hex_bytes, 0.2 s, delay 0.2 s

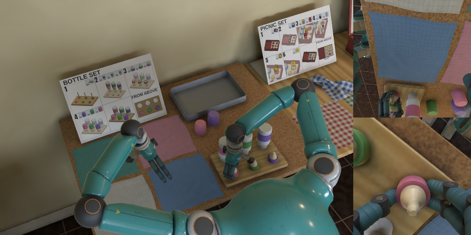R 153 1367 971, 1 100 1, -49 1 -87, 34, tips 0 -26 145, 12 26 146, -12 24 146. L -137 1212 907, 28 95 13, -43 0 90, 126, tips 0 75 145, 12 -74 147, -12 -74 147. Base. Camera 1405, -4 73 68, 100 6 0

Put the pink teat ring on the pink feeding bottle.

800800800800800800A4A8007B6802800840802800846802800800800800800800000800800800800800800800800800800800800
